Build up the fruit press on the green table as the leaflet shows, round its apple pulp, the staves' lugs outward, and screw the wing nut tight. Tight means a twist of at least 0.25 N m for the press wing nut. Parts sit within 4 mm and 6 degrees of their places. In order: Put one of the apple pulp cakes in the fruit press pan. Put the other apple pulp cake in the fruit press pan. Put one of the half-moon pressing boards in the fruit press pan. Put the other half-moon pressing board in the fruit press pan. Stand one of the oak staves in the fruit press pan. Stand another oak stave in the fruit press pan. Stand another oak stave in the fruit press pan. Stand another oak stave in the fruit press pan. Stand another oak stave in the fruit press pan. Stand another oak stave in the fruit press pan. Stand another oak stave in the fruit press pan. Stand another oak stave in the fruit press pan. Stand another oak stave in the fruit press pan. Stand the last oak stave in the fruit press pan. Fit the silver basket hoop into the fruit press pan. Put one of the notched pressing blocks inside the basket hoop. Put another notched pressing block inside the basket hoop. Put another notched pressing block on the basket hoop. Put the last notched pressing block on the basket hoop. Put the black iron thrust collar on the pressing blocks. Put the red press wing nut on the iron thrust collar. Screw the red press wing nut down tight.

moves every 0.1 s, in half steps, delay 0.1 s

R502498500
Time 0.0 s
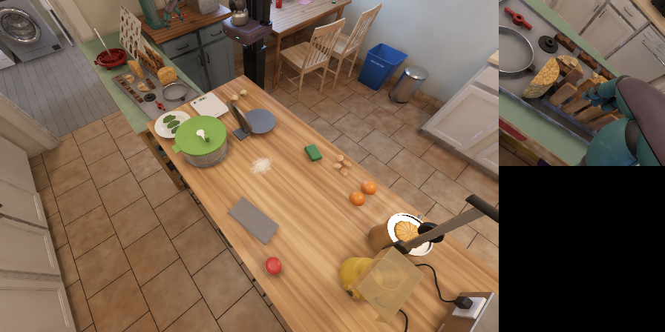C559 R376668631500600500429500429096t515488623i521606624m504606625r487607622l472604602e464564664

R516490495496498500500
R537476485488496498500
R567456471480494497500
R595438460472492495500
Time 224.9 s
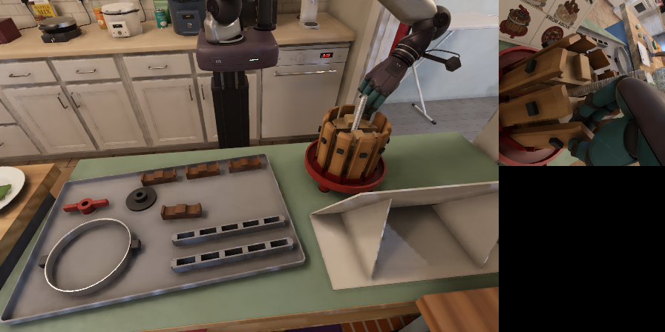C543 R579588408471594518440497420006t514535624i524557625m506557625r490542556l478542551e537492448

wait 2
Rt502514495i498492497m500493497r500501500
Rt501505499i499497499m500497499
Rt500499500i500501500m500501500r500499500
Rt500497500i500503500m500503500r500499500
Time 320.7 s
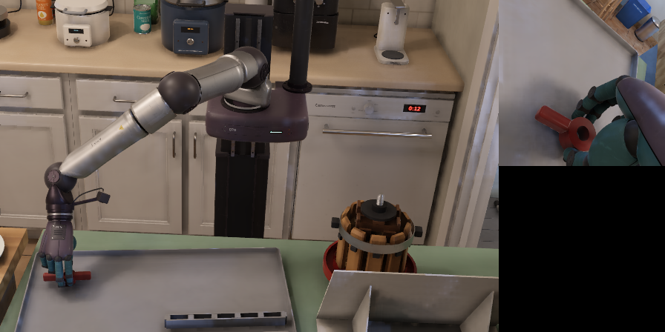C530 R402775585500600500508500400030t515523624i524568625m506569625r490540561l479539555e466672631

R624430513500474500500t502523494i499488497m500488496r500501497l500501498
R649432515500468500500t502526492i498487496m499486495
R665432517500464500500t503527491i498486496l500501499
R670432517500462500500r499501499l500501499e610414509
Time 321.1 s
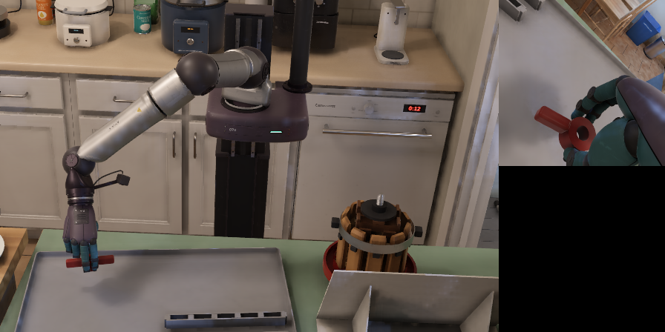C530 R419764586500600500520500402030t515524624i524568625m506569625r490541558l479540552e478658629

R672432519501462499500
R670434520501462499500
R669434519501464499500r500501499
R669434519501464499500
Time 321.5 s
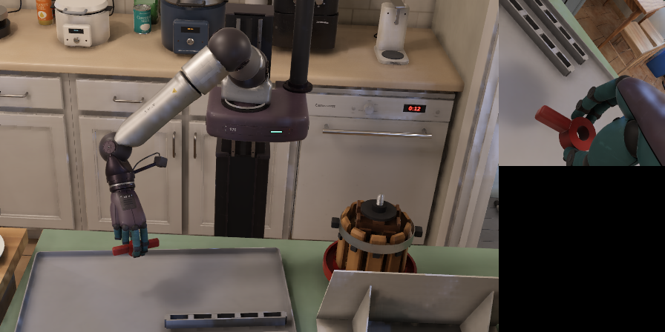C530 R447753588499600500540500408029t515524624i524568625m506569625r490542557l478541551e496644632

R670434517501462499500
R670434517501462499500
R669434519501462499500
R669434519500464497500
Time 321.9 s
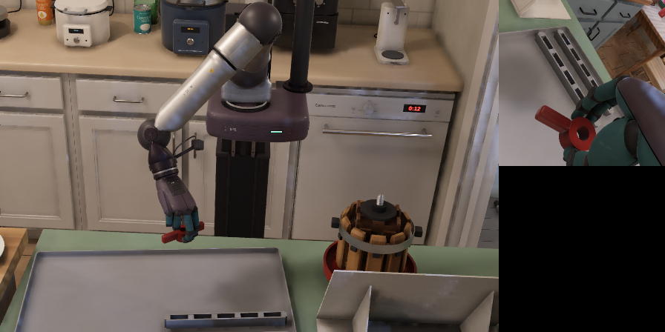C530 R474743590499600500558500419029t515524624i524568625m506569625r490542556l478541551e512631641

R667432520500464497500
R667432520500464500500e567448588
R667432520500462500500e560456586
R667434520500462500500
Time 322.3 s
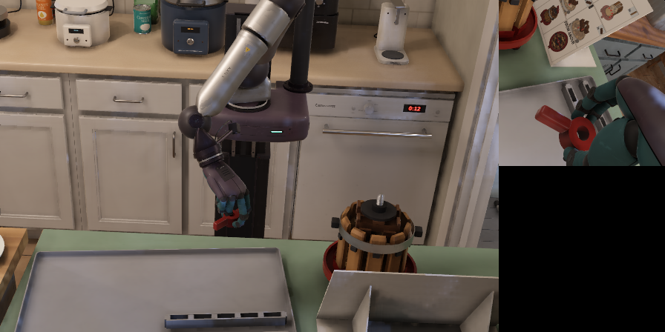C530 R502732593500600500574500432029t515524624i524568625m506569625r490542556l478541551e524620654

R666434518500464500500
R665434517500464500500
R666434518500464497500
R666434518500464497500
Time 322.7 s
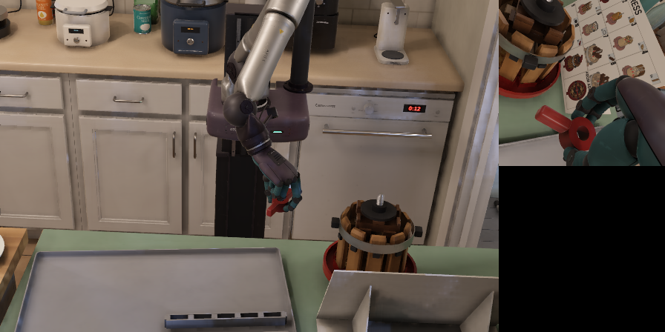C530 R530722595499600500586501449029t515524624i524568625m506569625r490542556l478541551e532614668

R666432518500464497500
R666434518500464500500
R666444518500462500500
R665460520500464500500
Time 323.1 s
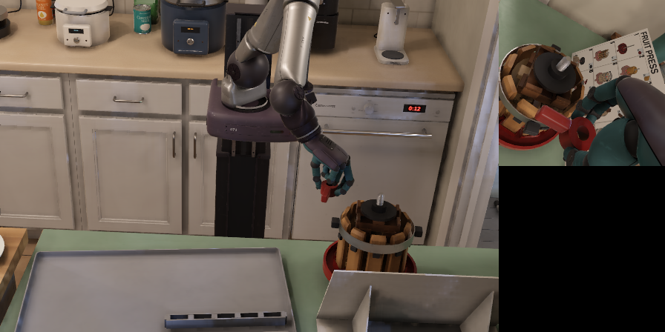C530 R557711597500600500595500468029t515524624i524568625m506569625r490542556l478541551e537612676

R639486518500470500500
R608508516499476499500
R565512510
R531508505500492497500
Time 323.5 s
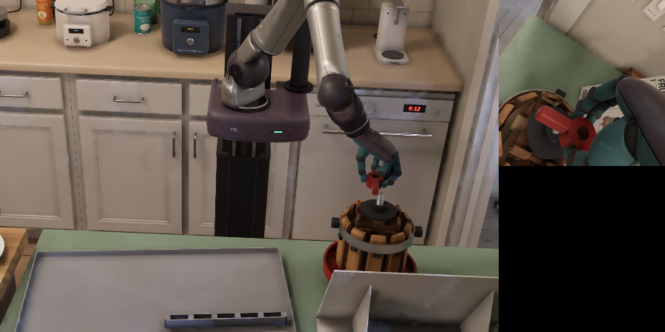C530 R582708599499600500599501486029t515524624i524568625m506569625r490542556l478541551e544615677

R508500503
hold
hold
hold
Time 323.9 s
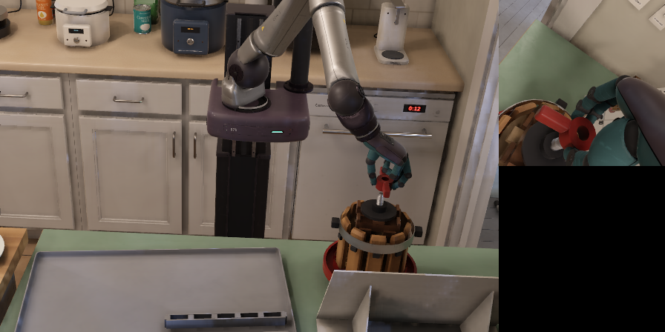C530 R586709599500600500599500489029t515524624i524568625m506569625r490542556l478541551e545616675

hold
R496496501
R494496502
hold
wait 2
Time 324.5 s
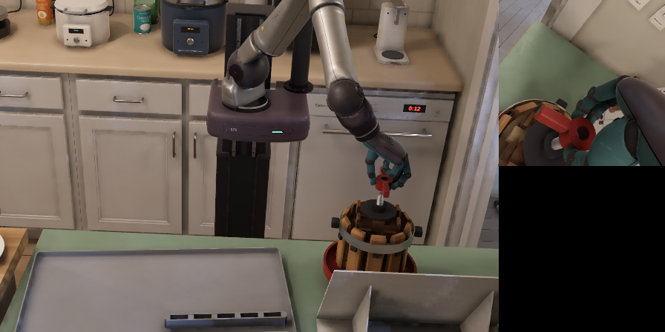C530 R585709599500600500599500489029t515524624i524568625m506569625r490542556l478541551e545616675

hold
R497506503
R496516504497500500500
R496532504
R497540503497504500500
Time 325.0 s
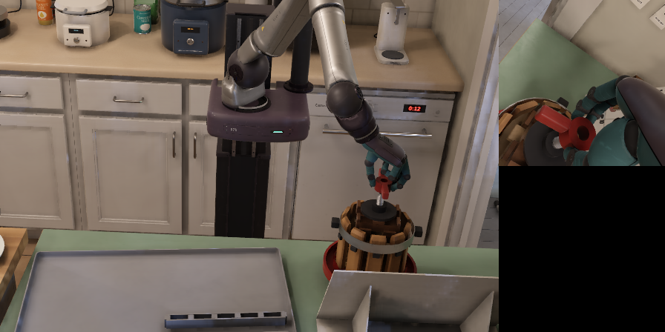C530 R585712599500600499599500489029t515524624i524568625m506569625r490542556l478541551e545617675

R496532501500524500500t502526492i497485496r500501499
R496518501500548500500
R497504503500574500500
R497498503499590501500
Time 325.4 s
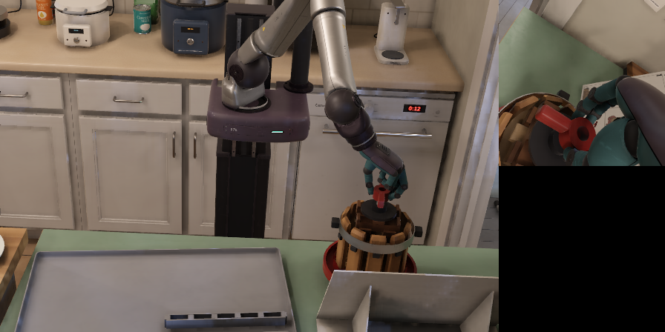C530 R585717599500600500596500474029t515524624i523568625m505568625r490543556l478541551e546617676

R497496503499588501500
R497496503497576500500
R497496503499550499500
hold
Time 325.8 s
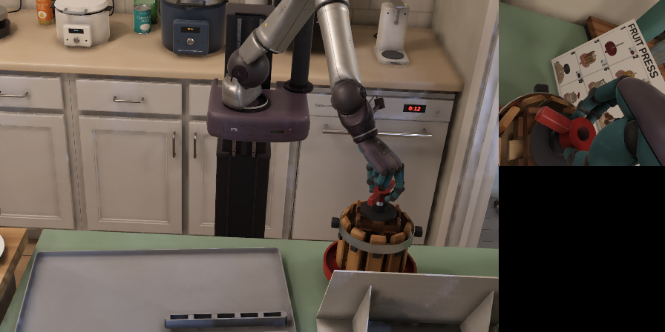C530 R585717599500600499572500431029t515524624i523568626m505569625r490543556l478541551e549614688

hold
hold
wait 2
Rt501514497i499493498m501493498
Rt500499500i500499500m500499500
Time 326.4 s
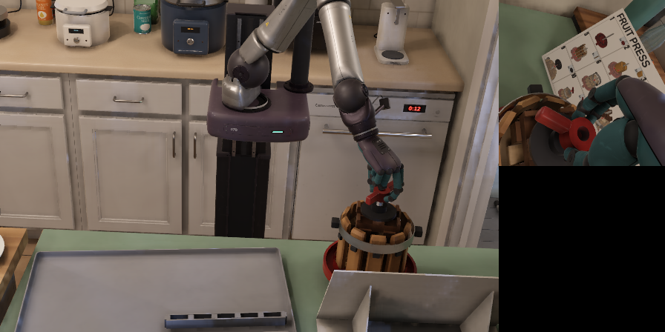C530 R585717599500600499569500428030t514523624i523568626m506569626r490543556l478541551e550614689

R497498503t500498500i500502500m500502500
R497498503t500496500i500504500m499504500
Rt500491500i500510500m500510500r500499502l500499502
Ri500510500r500497503l501497503
Rt500496500i500506500r500498506l500498505
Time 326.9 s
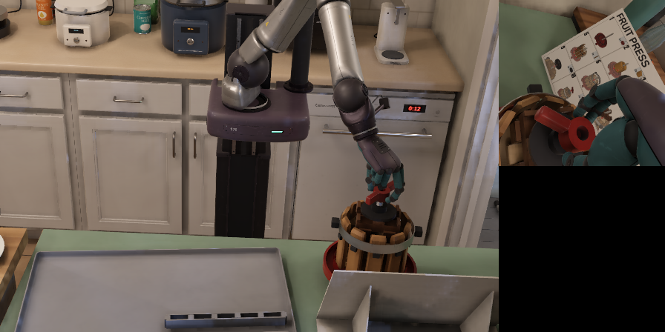C530 R585716599500600499569500428045t514516624i523576626m505577626r490542557l478541552e550614689

Rm501501500r500499504
Rm501500499l500500502
Rt501500500r500500502l501500502
R497480503r500500502
R497446503501502501500r500500502l501500502
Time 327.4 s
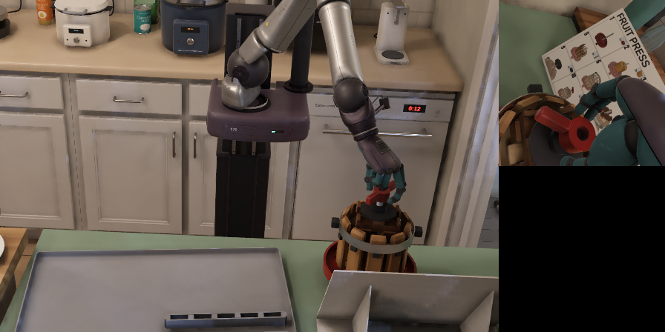C530 R585716599500600499569500428050t515514624i523580626m506580625r490540562l478539556e550615689

R498428510505510506500r500500502l500500502
R499436520512520511500r500500502
R500458530520532517500r500500502
R499482535526542520500
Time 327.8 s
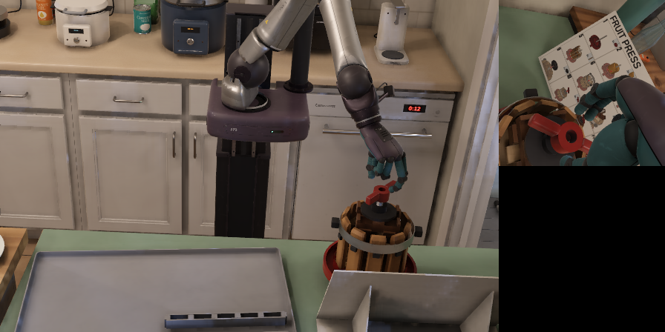C530 R585708601497600502566503425051t515514624i523580626m506580625r490540565l478539559e550614694

R498494531524538518500
R497498521516526512500
hold
hold
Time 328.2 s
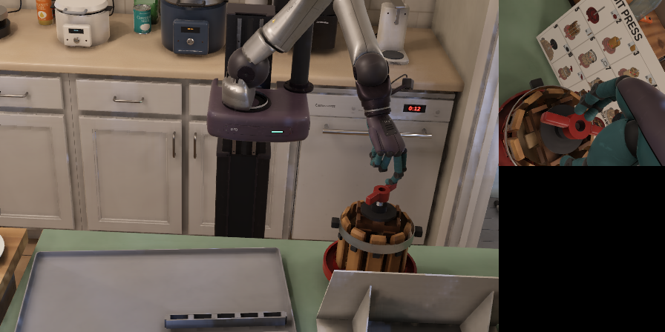C530 R585706606490598517549519415051t515514624i523580626m506580625r490540566l478539559e559619701

hold
R500500503
Ri501500500
Rt515506501i501510499m500504501r500499501
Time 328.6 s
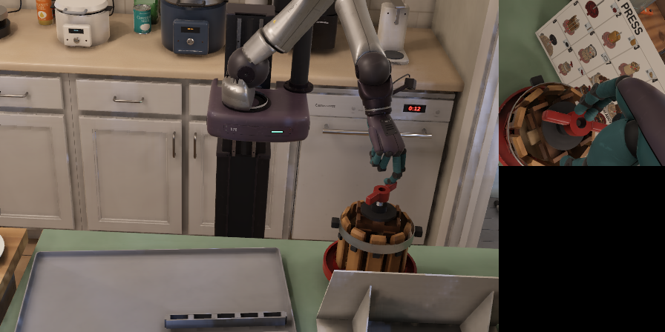C530 R585706606489598518547521414051t515514624i523580626m506580625r490540566l478539559e560619701

Rt542529493i502532494m500520502r500498515l501499504
Rt552551477i502548484m499543497r496523547l497508529
Rt535566460i502545477m498559482r493575547l487544544
Rt502562456m498545481r493604510l480578522
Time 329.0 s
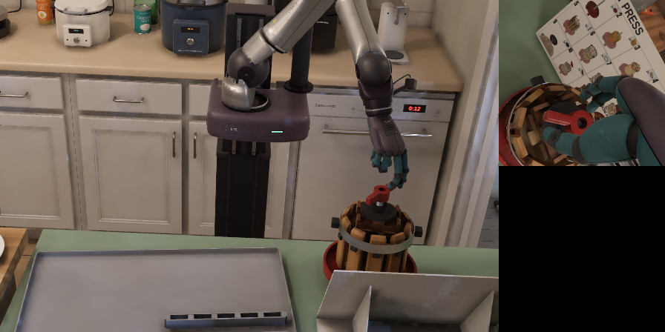C530 R585706606489598518547521414051t567551611i526621616m506614626r488549603l480541580e560620701

Rt485541471i500511490m499523485l484569498
Rt491515488i500507493m499508493r500524487l494531489
Rt496501501i501501500m500495504r500500499l499508494
Rt496491511i502491508m500448520r501471516l501494504
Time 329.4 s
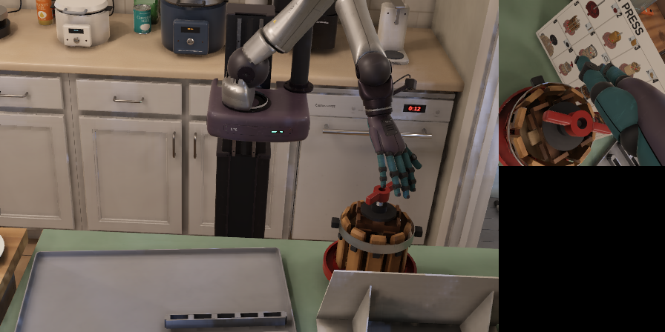C530 R585706606489598518547521414027t561601575i526640600m505648607r483640602l459615593e560620701

Rt487486517i502476518m501402498r505423508l508458512
Rt478482515i501473518m501408455r507405467l516425489
Rt477487509i501482511m500449442r505435443l516435459
Ri500491505r502480451l514470454
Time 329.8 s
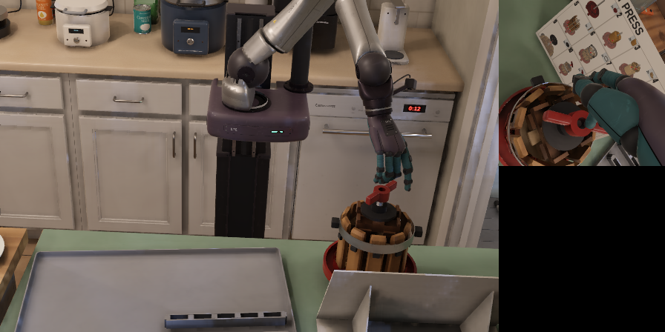C530 R585706606489598518547521414000t543584594i529615619m505543589r489543594l469550594e560620701

Rt495497501m500499489
Rt499497500m500501494r500501493l500502493
R496502498m500501495r500500498l500502497
R483514483t500498500r500500499l500501498
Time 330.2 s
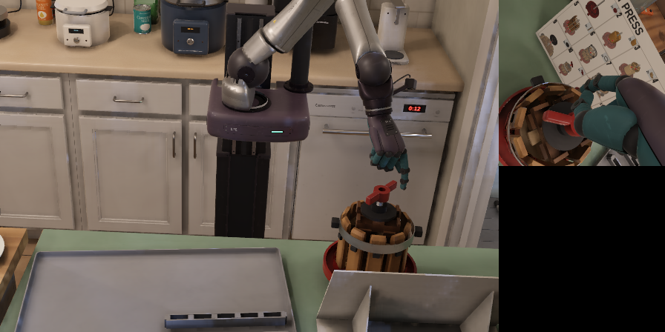C530 R585706606489598518547521414000t533580595i529610621m505539567r490538560l478537557e560620701

R468530467500500497500
R446536460
R428536467t499500500l500500499
R411524493
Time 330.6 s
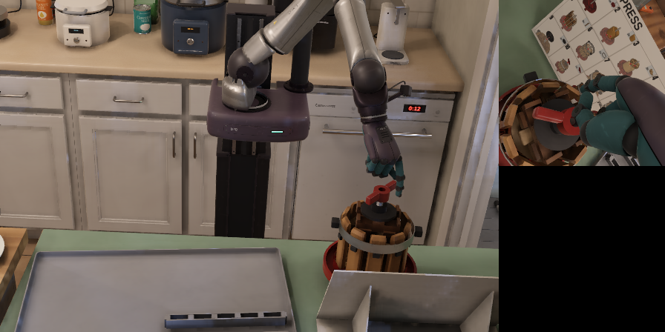C530 R581710602490598518547521414000t533578595i529610621m506540564r490537559l478538555e560620696

R402512525
R414504563
R439502591
R482502607
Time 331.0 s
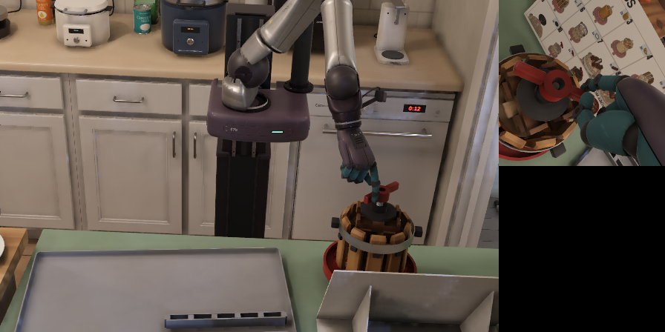C530 R567713604491598518547520414000t532578595i529612621m506540564r490537559l478538555e554616695

R525502606i500497501
R569502581501500501500e506502570
R595502547i501497501e536522546
R602500498e559538509
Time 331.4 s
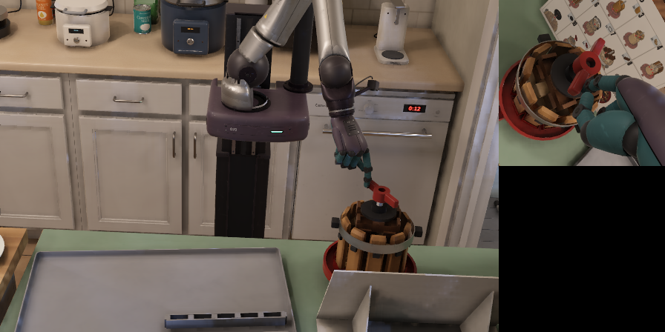C530 R571713621491598518547520414000t532578595i528610621m506540564r490537559l478538555e551613710

R595500456i501499500e568548474
R562500419e562546440
R525502398i501502499e547540418
R474502398e521524412
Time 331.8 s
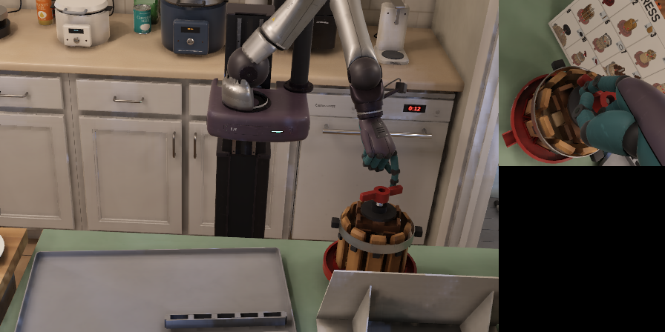C530 R585713614490598518547521414000t532578595i529606622m506540564r490537559l478538555e561620703

R434502414e496506420
R404500452i500503499e470484449
R390498493
R400498541i499502500
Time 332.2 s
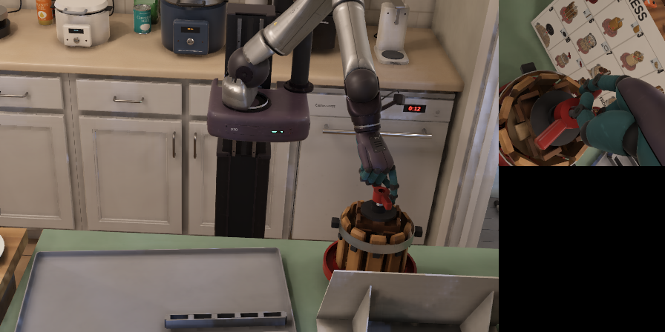C530 R577714601490598519547521415000t532578595i530609621m506540564r490537559l478538555e560620694

R423500579i498500500
R467500604
R509502610
R554502591i499497501
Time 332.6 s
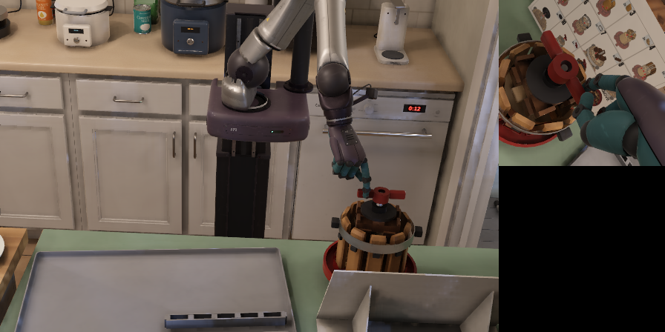C530 R564714610491598518547520414000t532578595i529612620m506540564r490537559l478538555e551613700

R585502563e522514558
R601502517i501497502e548532524
R601500475e563544490
R575500431e565548453
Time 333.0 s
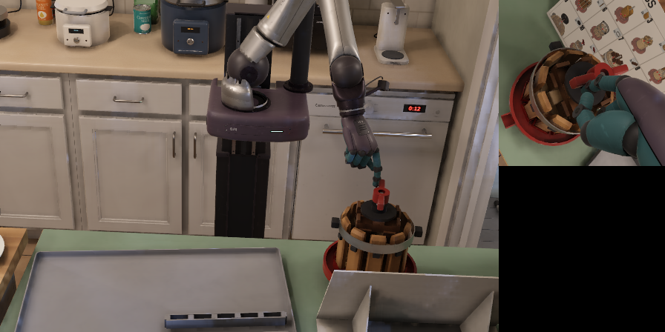C530 R576714622490598518547521414000t532578595i527609622m506540564r490537559l478538555e553614710

R543502403e554544425
R492502395i501500500
R450502405i501501499
R413500435
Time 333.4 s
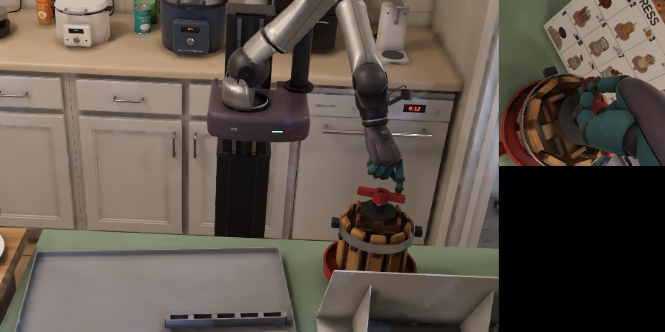C530 R585715609489598519547521414000t532578595i529607623m506540564r490537559l478538555e562621700

R394500474i500503499
R395498523i499504498
R411500566i499503499
R449500596e442452565
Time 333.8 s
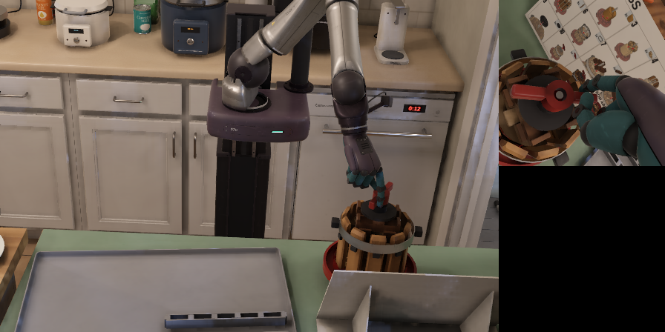C530 R570715602490598519547521414000t532578595i530610621m506540564r490537559l478538555e557618693

R488502610i499499500e453462579
R535502600e480482580
R573502577i499497501e512506567
R598500536i500498501e543528539
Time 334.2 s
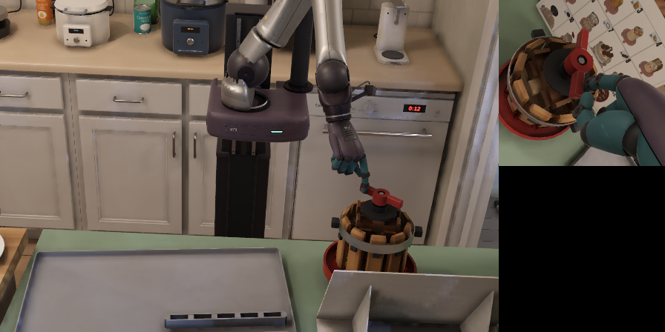C530 R566715617491598518547520414000t532578595i528612620m506540564r490537559l478538555e549612704

R605500492i501498501e563542508
R587502447e568548469
R558502414i502500500e559548437
R512502396e539536417
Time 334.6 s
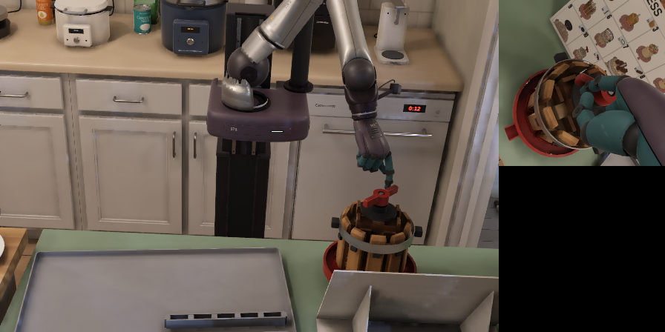C530 R582715619490598518547521414000t532578595i528608622m506540564r490537559l478538555e558617708

R468500397e517522413
R425500422i500503499e489500427
R401500457e467482451
R393498506
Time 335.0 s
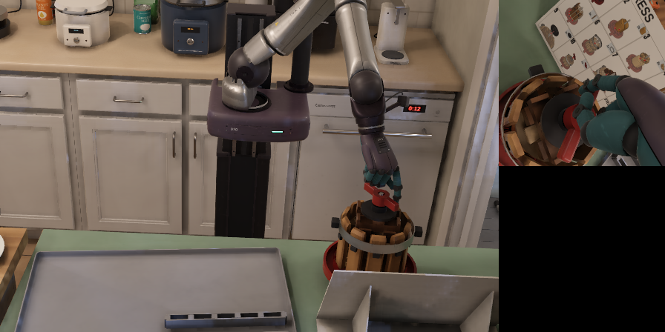C530 R578716602490598519547521414000t532578595i530609621m506540564r490537559l478538555e560621693

R401498548
R431500585i498500501
R471502606i498499501
R519502606
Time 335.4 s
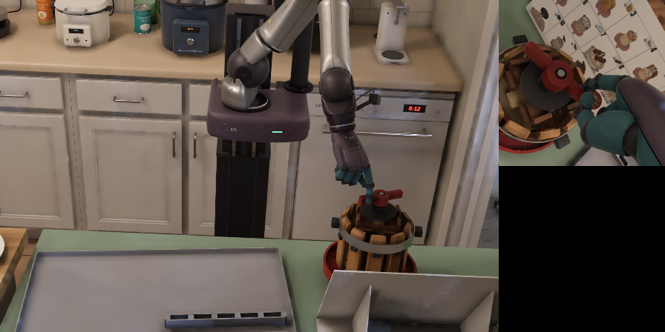C530 R564716609491598518547520414000t532578595i529613620m506540564r490537559l478538555e551613699

R561502590i500499500
R590502551i501499500e530518551
R604502512i501498501e553534520
R596500463i502497501e563544481
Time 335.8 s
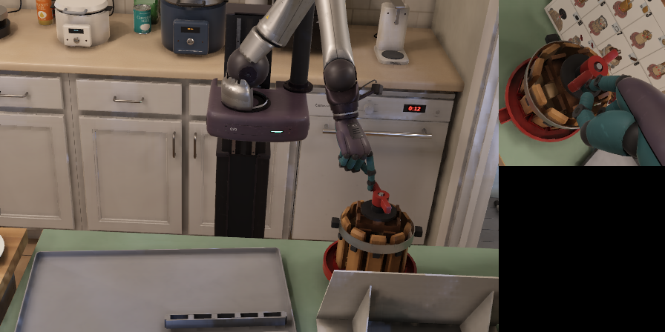C530 R572716621490598518547520414000t532578595i527612621m506540564r490537559l478538555e552613708

R572500425
R530502401
R493502396
R478500424i500502499
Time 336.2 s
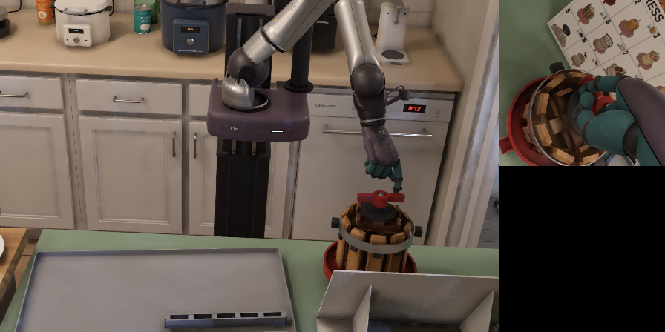C530 R585717612489598519547521414000t532578595i529607622m506540564r490537559l478538555e562621703

R481498458i500503499
hold
Ri499502499
hold
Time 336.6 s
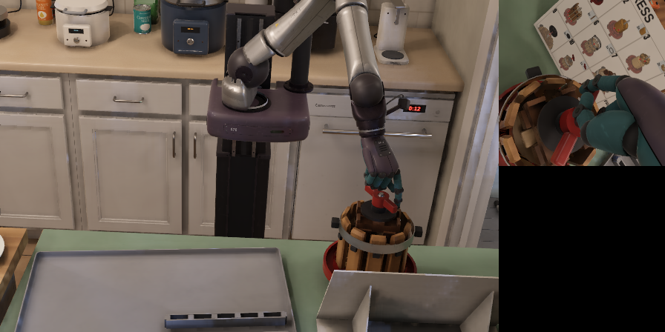C530 R582717602490598519547521414000t532578595i530610622m506540564r490537559l478538555e563623694

hold
hold
hold
R472498490i499501500
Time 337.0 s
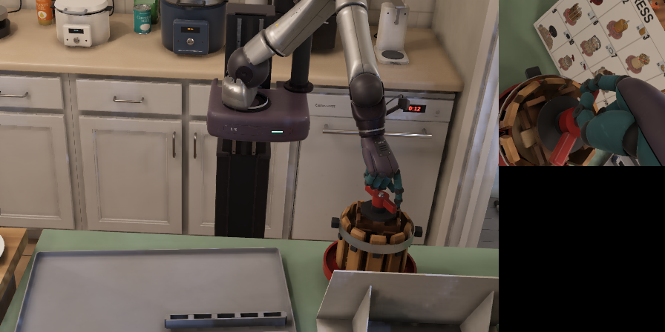C530 R582717602490598519547521414000t532578595i529610621m506540564r490537559l478538555e563623694

R446498481
R423500485
R416500499i498499500e462472488
R421500525
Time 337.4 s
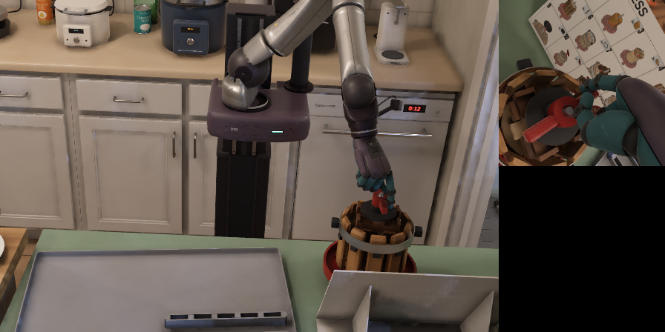C530 R574717600490598519547521414000t532578595i529611621m506540564r490537559l478538555e559620691

R428500545
R448500565i499498501
R465500572
R481500557
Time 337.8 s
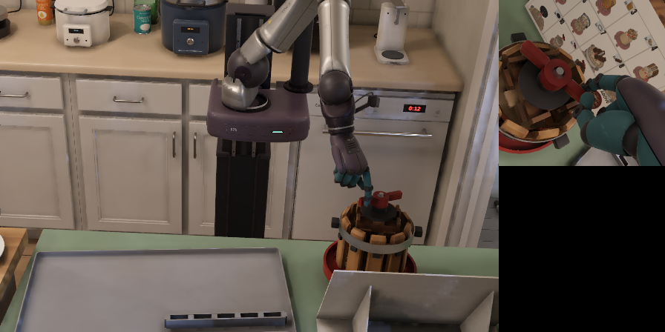C530 R565717605490598518547521414000t532578595i528611620m506540564r490537559l478538555e553616694

R490500533i500497501
Ri501498501
Ri501498501
R497498503
